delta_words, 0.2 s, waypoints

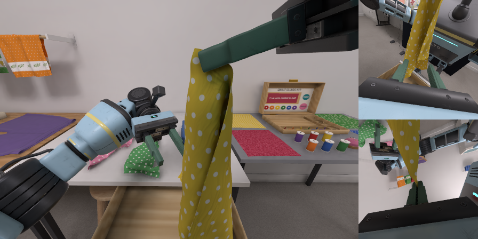R 35 0 159, -90 35 25, -26 1 -97, 2. L -17 198 249, 49 34 -80, -85 0 -52, 50. Base. Head 0 24. Camera 1201, 0 41 91, 100 0 0

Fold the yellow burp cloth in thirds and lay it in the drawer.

R left 1 down 1 near 1 tipaway 0 close 2 L left 1 tipaway 0 B500500500 E500501
